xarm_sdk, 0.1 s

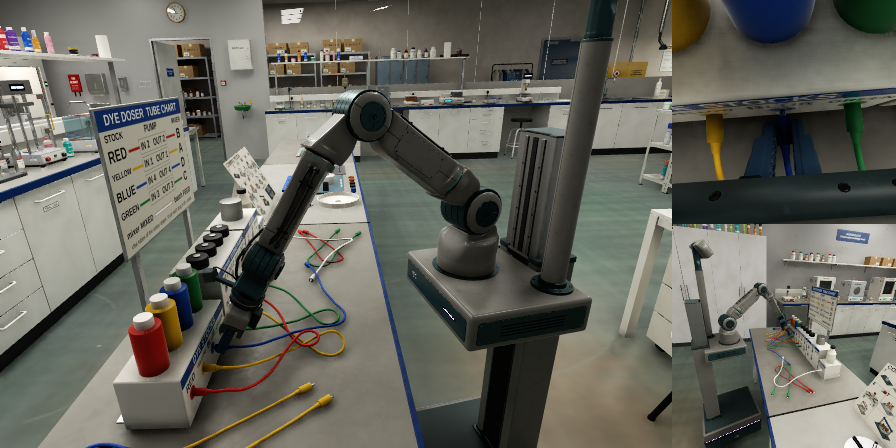R 678 82 58, 46 -11 -88, -22 -98 0, 14. Base. Camera 582 835 599, -20 -91 -35, -97 22 -3
arm.set_servo_cartesian([678.2, 81.8, 57.5, 179.7, -28.4, -12.3])
arm.set_gripper_position(106)
base.move(0.0, 0.0, 0.0)

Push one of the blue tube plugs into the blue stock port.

arm.set_servo_cartesian([691.0, 78.9, 58.4, 179.9, -28.6, -12.4])
arm.set_gripper_position(4)
